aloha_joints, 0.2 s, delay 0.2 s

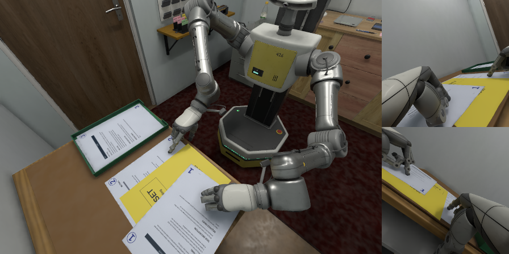R joints 123 31 -124 81 -113 43 -81, 776 -28 -3, 35 -1 -94, 94 -4 35, 71, tips 9 -6 134, 18 116 133, 7 47 81, -11 43 71. L joints 61 37 -21 67 88 -48 -12, 876 169 20, 26 -62 -74, -72 38 -58, 0, tips 23 -48 87, 19 -52 134, 6 -47 80, -11 -43 72. Torso joints 436. Base. Camera 1029 274 556, -46 -46 -76, -67 74 -4
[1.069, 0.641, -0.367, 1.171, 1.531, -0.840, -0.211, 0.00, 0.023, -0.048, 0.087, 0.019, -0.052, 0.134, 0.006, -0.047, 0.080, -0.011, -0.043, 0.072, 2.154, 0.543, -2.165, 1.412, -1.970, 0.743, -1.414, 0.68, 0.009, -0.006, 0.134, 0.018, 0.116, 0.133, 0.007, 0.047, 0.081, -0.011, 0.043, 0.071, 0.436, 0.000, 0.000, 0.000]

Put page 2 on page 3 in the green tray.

[1.069, 0.640, -0.368, 1.169, 1.530, -0.840, -0.212, 0.00, 0.023, -0.048, 0.087, 0.018, -0.054, 0.135, 0.006, -0.047, 0.081, -0.011, -0.043, 0.072, 2.187, 0.588, -2.172, 1.538, -2.020, 0.776, -1.333, 0.53, 0.009, -0.005, 0.134, 0.015, 0.100, 0.137, 0.007, 0.047, 0.081, -0.011, 0.043, 0.071, 0.436, 0.000, 0.000, 0.000]
